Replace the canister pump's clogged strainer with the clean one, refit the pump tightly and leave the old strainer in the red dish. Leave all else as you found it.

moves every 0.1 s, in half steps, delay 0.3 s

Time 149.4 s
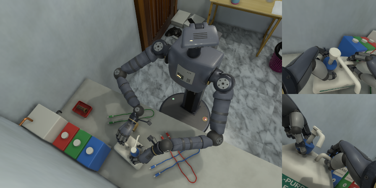C560 R438792330463573443460432439008t515534624i521558625m503556625r488556622l472556609e431769446 L455794316434564539551500586062t515492625i524414626m506415625r490459566l478461560e576787332

Lt500491499i499504499m500505498
Lt502469492i498515497m499516495r500500497l501499498
Lt505450481i497526493m499526491
L503498500500502500500t506445475i497529491m499529489r500500497l501500497
L503498500500506500500t506444474i497531490m499531488r500500497l500500498
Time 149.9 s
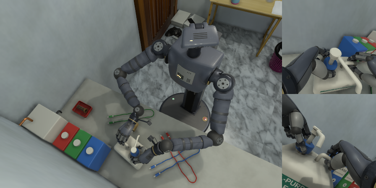C560 R438792330463573443460432439008t515534624i521558625m503556625r488556622l472556609e431769446 L456794315434564539551500586048t515486625i524423626m506421625r490459566l478461560e576787332

L502498499500510500500i498532490l500500498
Rm501493497r500497499 L503498497500516500500t505446474i498531490r500500497l500500498
L503498497500522500500t504450478i498528492m500528490r500500497l501499498
L502498499500526500500t502456483i497524493m501524492l500499498
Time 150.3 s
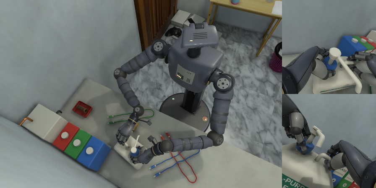C560 R438792330463573443460432439008t515534624i521558625m503556625r488556622l472556609e431769446 L455794315435564541554501584045t516483625i523424625m505423625r490459562l479460556e576787332

L502498499502526499500t499463488i498519496m501519495r500499497l500499498
L502496499502526499500t497468491i498516497m501516497l500500498
L502496499502526499500t495471493i499513498m501513498l500499498
Rm501493497r500497499 L503496500503522500500t494474494i499512498m501512498r499499498
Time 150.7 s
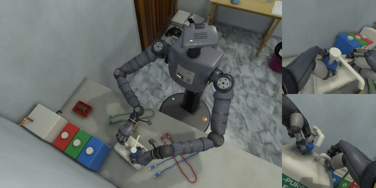C560 R438792330463573443460432439008t515534624i521558625m504556625r488556622l472556609e431769446 L455794315442565549565501576045t519485625i524426625m505424624r490459559l479459554e576784330

L503496500503516500500t493475494i499511498m501511498l500499499
Lt494470492i499514497m500514497r499499499
Rt499530487m500494497 L503496503500508500500t496460487i498520495m500519495r500499500
Lt498450480i498525493m500524493
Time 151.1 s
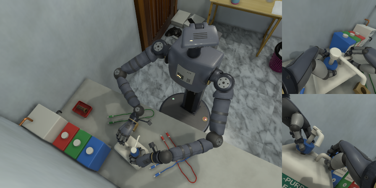C560 R438792330463573443459432439008t515534624i521558625m504556625r488555622l472556609e431769446 L455794315449564557575501566046t519485625i524425625m506424624r490458556l478458552e573781329

Lt499446476i498528492m500526491
hold
Lt498449478i497526492m500525492
Rt499523491i499489496m501495498 Lt498461487i497519495m500519495
Rt499508498i500496499m500498500r500499500 Lt498486498i499507499m500507499
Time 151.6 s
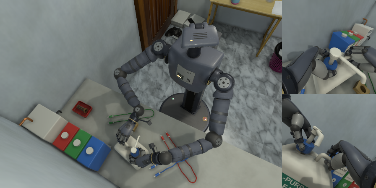C560 R438792330463573443459432439008t515533624i521558625m504556625r488555621l472556609e431769446 L455794315450564558577501564044t519484625i525426625m506424624r490457556l478458551e573780329

Rt500499500i500501500m500501500r500501500l500501500 Lt500501500i501500500m499500500
Rt500498500i500502500m500502500r500503500l500503500 Lt500502500i501498500m500498500
Rt500498500i500504500m500504500r500504500l500504500 Lt500503500i500497500m500497500
Rt499498499i500505500m500505500r500505500l500505500 L501496504t500504500i500497500m500497500
Rt499491499i500512500m500513500r500514500l498514500 Lt498510499i499489500m500488500r500501502l501502502
Rt499481498i500520500m500519500r500519500l499518501 Lt497513499i499484499m501481500r500502506l500501503
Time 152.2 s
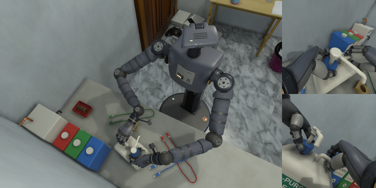C560 R438792330463573443460432439013t516530625i521559625m504557625r488556621l472557609e431769446 L456794314451564559577501564049t519487625i525423626m506422625r490457556l478458551e572780329

Rt500480499i500520500m500520500r500522500l501519501 Lt497509499i499489499m500487500r500502506l501502506
Rt500488500m500514500l502513500 Lt498504500i500496500m500497500r500501503
Rt500496501i500505500r500508500l502509499 Lm500504500r500500502l500500503
Rm500503500 Lt499499500r500500502l500500502
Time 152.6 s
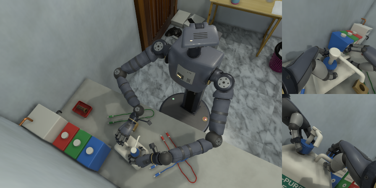C560 R438791330463573443460432439043t515516624i521576625m504574625r488573622l471574610e430769446 L456794315452564559578501563075t517498624i524409625m506406625r490459560l478460554e572780329

R501498502l500503499 L502498499t499499500l500500502
R504492507 L506490492500498500500r500500502
R508482515 L515478484500496500500r500500502
R517466525 L526462472500492500500
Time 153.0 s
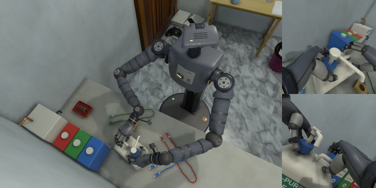C560 R438791330463573443460432439059t515510624i521584625m504584625r488584622l473585610e430769447 L456794315452564559578501563077t516500624i524408625m506407625r490460563l478460558e572780329

R525456534e486478517 L538450464500490500500
R528450542 L553442472500488500500
R531448547 L563438484500484500500
R535444555 L565444496500482500500e566492490
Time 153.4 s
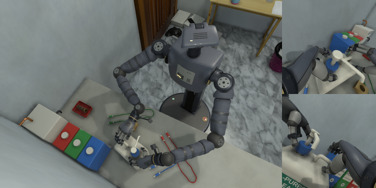C560 R440788333463573443460432439060t515509624i521584625m504584625r488584622l472587609e429768448 L459789311450564558576500565076t515499624i524408626m506408625r490460565l479461559e575778327

R534446558 L560454508500482500500
R530454553 L546468510500488500500
R524464543e494482511 L529480506500492500500
R518474530e494482505 L514490501
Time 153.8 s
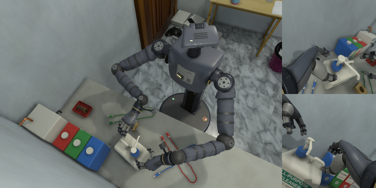C560 R447776344463573443460432439060t515509624i521584625m504584625r488584622l472587609e427763453 L471777307443564551567501574076t515499624i524408626m506408625r490460566l479461559e587775323

R511484519
R507492508
R501496502
hold
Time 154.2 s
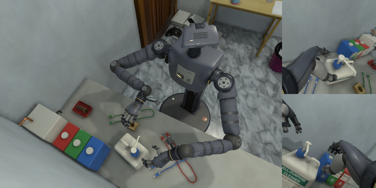C560 R452768354463573443460432439060t515509624i521584625m504584625r488584622l472587609e425760456 L479772308439564547562501579076t515499624i524408626m506408625r490460566l479461559e595774323

hold
hold
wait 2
L499500498
hold
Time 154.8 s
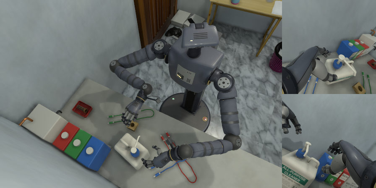C560 R453767355463573443460432439060t515509624i521584625m504584625r488584622l472587609e425759456 L479772308440564547562501578076t515499624i524408626m506408625r490460566l479461559e595774323

hold
hold
hold
hold
hold
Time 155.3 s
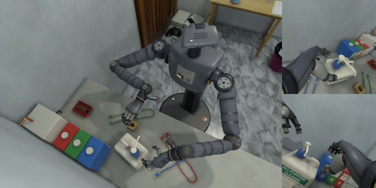C560 R453767355463573443460432439060t515509624i521584625m504584625r488584622l472587609e425759456 L478772308440564547562501578076t515499624i524408626m506408625r490460566l479461559e595774323

hold
hold
hold
hold
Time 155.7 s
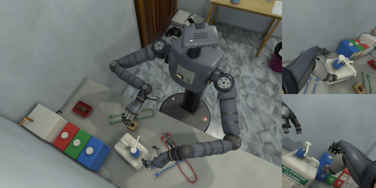C560 R453767355463573443460432439060t515509624i521584625m504584625r488584622l472587609e425759456 L478772308440564547562501578076t515499624i524408626m506408625r490460566l479461559e595774323

hold
hold
hold
hold
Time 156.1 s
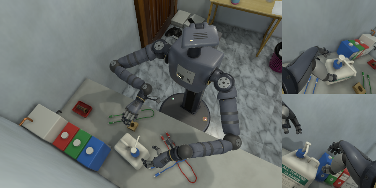C560 R453767355463573443460432439060t515509624i521584625m504584625r488584622l472587609e425759456 L478772308440564547562501578076t515499624i524408626m506408625r490460566l479461559e595774323

done
